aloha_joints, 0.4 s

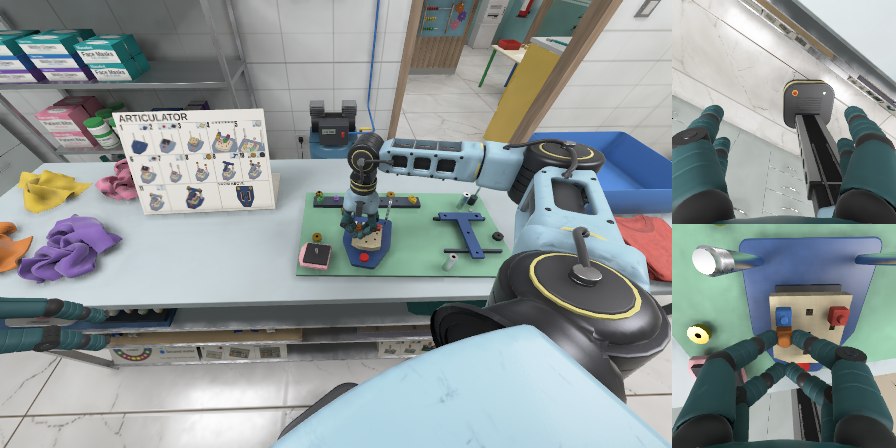R joints 74 72 -84 108 -91 84 -9, 419 -312 75, -9 8 -99, -71 -71 1, 10, tips 18 -12 131, 19 14 131, -19 7 129, -19 -5 128. L joints 125 65 -100 128 -65 98 -27, 350 216 275, 0 0 -100, 0 -100 0, 112, tips 19 66 131, 19 -66 131, -19 -66 131, -19 66 131. Torso joints 738. Base. Head -33 50. Camera 118 -43 574, 54 -35 -76, -55 -84 0
[2.176, 1.133, -1.749, 2.228, -1.142, 1.709, -0.467, 1.00, 0.019, 0.066, 0.131, 0.019, -0.066, 0.131, -0.019, -0.066, 0.131, -0.019, 0.066, 0.131, 1.294, 1.252, -1.472, 1.892, -1.588, 1.468, -0.157, 0.09, 0.018, -0.012, 0.131, 0.019, 0.014, 0.131, -0.019, 0.007, 0.129, -0.019, -0.005, 0.128, 0.738, 0.000, 0.000, 0.000, -0.580, 0.868]

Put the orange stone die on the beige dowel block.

[2.176, 1.133, -1.750, 2.228, -1.142, 1.709, -0.468, 1.00, 0.019, 0.066, 0.131, 0.019, -0.066, 0.131, -0.019, -0.066, 0.131, -0.019, 0.066, 0.131, 1.281, 1.246, -1.478, 1.884, -1.598, 1.452, -0.158, 0.00, 0.018, -0.004, 0.127, 0.019, 0.000, 0.125, -0.019, 0.001, 0.126, -0.019, 0.001, 0.125, 0.738, 0.000, 0.000, 0.000, -0.580, 0.868]
